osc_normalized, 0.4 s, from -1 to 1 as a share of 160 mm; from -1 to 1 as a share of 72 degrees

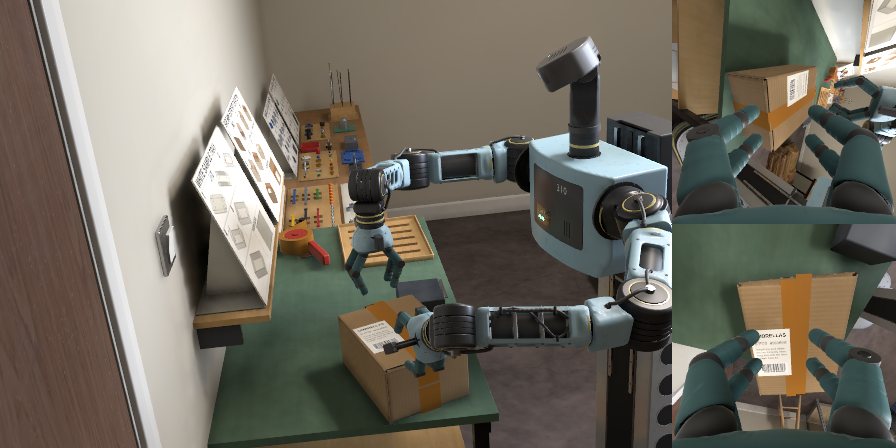R 525 -51 1018, 1 1 -100, -100 -4 -1, 51, tips 18 -33 131, 19 34 131, -19 34 131, -19 -33 131. L 541 210 1010, 4 -82 -57, 3 -57 82, 50, tips 19 33 131, 19 -33 131, -19 -33 131, -19 33 131. Base. Camera 947 1387 1756, -22 -90 -37, -96 28 -11

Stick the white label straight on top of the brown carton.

[-0.138, -0.481, 0.204, 0.000, 0.000, 0.000, 0.10, 0.000, 0.000, 0.000, 0.000, 0.000, 0.000, 0.000, 0.000, 0.000, 0.000, 0.000, 0.000, 0.000, 0.000, 0.000, 0.000, 0.000, 0.000, 0.10, 0.000, 0.000, 0.000, 0.000, 0.000, 0.000, 0.000, 0.000, 0.000, 0.000, 0.000, 0.000, 0.000, 0.000, 0.000]
